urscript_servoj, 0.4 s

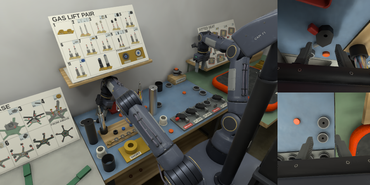R joints 11 22 -18 63 -11 87 -20, 467 -474 928, 0 0 -100, -12 -99 0, 48. L joints -9 61 2 44 -50 89 -70, 648 236 800, -1 48 -88, -100 -3 0, 52. Torso joints 334. Base. Camera -136 539 1507, 65 -51 -56, -63 -77 -4
servoj([0.1910, 0.3912, -0.3085, 1.0915, -0.1943, 1.5121, -0.3522]) # right
rq_move(144) # right
servoj([-0.1621, 1.0702, 0.0430, 0.7617, -0.8645, 1.5496, -1.2231]) # left
rq_move(135) # left
set_torso([0.334])
set_base([0.000, 0.000, 0.0000])

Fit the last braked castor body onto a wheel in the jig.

servoj([0.1896, 0.3891, -0.3088, 1.0948, -0.1946, 1.5110, -0.3487]) # right
servoj([-0.1585, 1.0738, 0.0419, 0.7676, -0.8649, 1.5404, -1.2187]) # left
set_base([0.000, 0.000, 0.0001])
